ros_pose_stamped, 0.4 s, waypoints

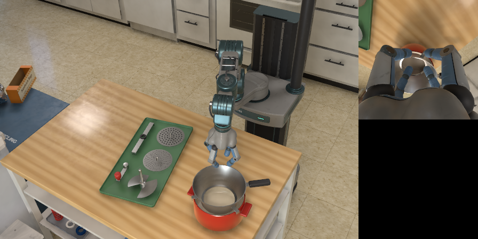R 610 123 193, 1 -1 -100, 11 99 -1, 49, tips 0 -34 158, 34 0 157, 0 34 157, -34 0 157. Base. Camera 1553 634 1359, -60 -44 -67, -54 84 -6
pose: {position: {x: 0.6097, y: 0.1234, z: 0.1927}, orientation: {x: 0.053, y: 0.999, z: -0.006, w: 0.008}}
gripper: {position: 0.0491}
thumb: {thumb_x: 0.0000, thumb_y: -0.0340, thumb_z: 0.1575}
index: {index_x: 0.0342, index_y: 0.0000, index_z: 0.1574}
middle: {middle_x: 0.0000, middle_y: 0.0341, middle_z: 0.1571}
ring: {ring_x: -0.0343, ring_y: 0.0000, ring_z: 0.1572}
base: {forward: 0.0000, left: 0.0000, turn_left: 0.000}

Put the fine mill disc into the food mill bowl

pose: {position: {x: 0.6076, y: -0.0250, z: 0.1702}, orientation: {x: 0.052, y: 0.999, z: -0.004, w: 0.003}}
gripper: {position: 0.0493}
thumb: {thumb_x: 0.0000, thumb_y: -0.0339, thumb_z: 0.1575}
index: {index_x: 0.0338, index_y: 0.0000, index_z: 0.1574}
middle: {middle_x: 0.0000, middle_y: 0.0335, middle_z: 0.1570}
ring: {ring_x: -0.0338, ring_y: 0.0000, ring_z: 0.1571}
base: {forward: 0.0002, left: 0.0000, turn_left: 0.000}
